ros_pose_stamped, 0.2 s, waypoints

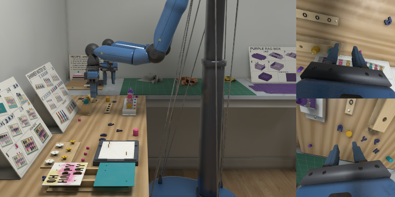R 466 -197 115, -1 0 -100, 91 42 -1, 40. L 512 129 117, -1 1 -100, 0 100 1, 40. Base. Camera 250 1958 536, -1 -97 -23, -100 1 1
right_pose: {position: {x: 0.4657, y: -0.1974, z: 0.1153}, orientation: {x: -0.539, y: -0.842, z: 0.001, w: 0.003}}
right_gripper: {position: 0.0402}
left_pose: {position: {x: 0.5123, y: 0.1293, z: 0.1165}, orientation: {x: 0.002, y: -1.000, z: -0.003, w: 0.003}}
left_gripper: {position: 0.0405}
base: {forward: 0.0000, left: 0.0000, turn_left: 0.000}

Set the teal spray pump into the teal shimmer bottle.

right_pose: {position: {x: 0.5074, y: -0.2236, z: 0.0927}, orientation: {x: -0.352, y: -0.936, z: -0.001, w: -0.001}}
left_pose: {position: {x: 0.5451, y: 0.0976, z: 0.1066}, orientation: {x: 0.001, y: -1.000, z: -0.001, w: 0.001}}
base: {forward: -0.0001, left: -0.0001, turn_left: 0.000}
